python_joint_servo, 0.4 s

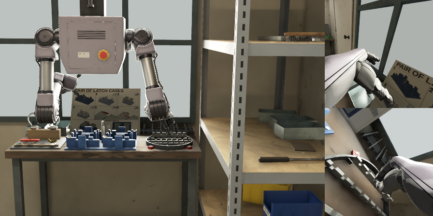R joints -32 11 117 -14 -47 6, 313 -371 48, 6 -34 -94, 100 6 4, 0, tips 15 40 124, 21 55 126, 5 54 125, -12 43 56, -28 40 50. L joints -19 -1 140 157 55 -105, 450 199 256, 75 -25 -61, -46 -86 -22, 96, tips 15 12 123, 26 -105 124, 5 -106 125, -16 -106 122, -40 -102 103. Torso joints 543. Base. Camera -1863 -237 589, 98 -4 -18, -4 -100 1
right.servo_j([-0.560, 0.200, 2.048, -0.248, -0.814, 0.106])
right.gripper.move(0.000)
right.move_thumb(0.015, 0.040, 0.124)
right.move_index(0.021, 0.055, 0.126)
right.move_middle(0.005, 0.054, 0.125)
right.move_ring(-0.012, 0.043, 0.056)
right.move_little(-0.028, 0.040, 0.050)
left.servo_j([-0.337, -0.009, 2.442, 2.737, 0.958, -1.831])
left.gripper.move(0.096)
left.move_thumb(0.015, 0.012, 0.123)
left.move_index(0.026, -0.105, 0.124)
left.move_middle(0.005, -0.106, 0.125)
left.move_ring(-0.016, -0.106, 0.122)
left.move_little(-0.040, -0.102, 0.103)
torso.move(0.543)
base.move(0.000, 0.000, 0.000)

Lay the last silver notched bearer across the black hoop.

right.servo_j([-0.530, 0.187, 2.008, -0.250, -0.800, 0.096])
right.move_thumb(0.022, 0.081, 0.098)
right.move_index(0.019, 0.031, 0.114)
right.move_middle(0.005, 0.033, 0.112)
right.move_ring(-0.012, 0.042, 0.056)
right.move_little(-0.027, 0.040, 0.051)
